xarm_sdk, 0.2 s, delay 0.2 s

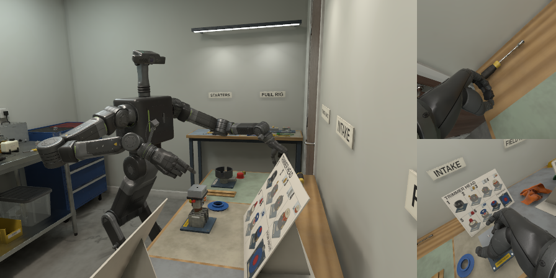R 460 -305 1101, 41 71 -58, 86 -50 -1, 40, tips 15 9 125, 15 84 126, 6 44 74, -10 40 66, -22 39 59. L 613 353 951, 0 0 -100, -99 -13 0, 22, tips 15 -28 124, 23 -65 125, 7 -66 125, -10 -42 56, -22 -41 51. Base. Camera 1043 -1144 1420, -49 85 -20, 87 50 -3
right.set_servo_cartesian([460.3, -305.3, 1101.0, -179.3, -54.7, 59.3])
right.set_gripper_position(355)
right.move_thumb(15.1, 8.8, 124.6)
right.move_index(14.9, 84.3, 125.8)
right.move_middle(6.2, 43.6, 74.1)
right.move_ring(-10.0, 40.5, 65.8)
right.move_little(-21.8, 38.9, 59.3)
left.set_servo_cartesian([613.0, 353.3, 951.3, -179.8, -0.1, -82.3])
left.set_gripper_position(193)
left.move_thumb(15.2, -28.3, 123.9)
left.move_index(23.4, -64.7, 125.2)
left.move_middle(6.5, -65.5, 125.4)
left.move_ring(-10.1, -42.1, 56.3)
left.move_little(-21.8, -41.5, 51.3)
base.move(0.0, 0.0, 0.0)

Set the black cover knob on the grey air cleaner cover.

right.set_servo_cartesian([460.1, -305.8, 1101.0, -179.4, -54.8, 59.3])
right.set_gripper_position(359)
right.move_thumb(15.1, 8.7, 124.5)
right.move_index(14.9, 84.4, 125.7)
right.move_middle(6.2, 43.6, 74.2)
right.move_ring(-10.0, 40.8, 65.2)
right.move_little(-21.5, 38.9, 59.4)
left.set_servo_cartesian([580.2, 264.0, 1003.0, -180.1, -0.1, -82.3])
left.set_gripper_position(52)
left.move_thumb(17.2, -44.4, 119.9)
left.move_index(22.4, -57.7, 123.2)
left.move_middle(5.3, -57.5, 122.2)
left.move_ring(-10.3, -42.7, 55.7)
left.move_little(-21.3, -40.9, 51.8)
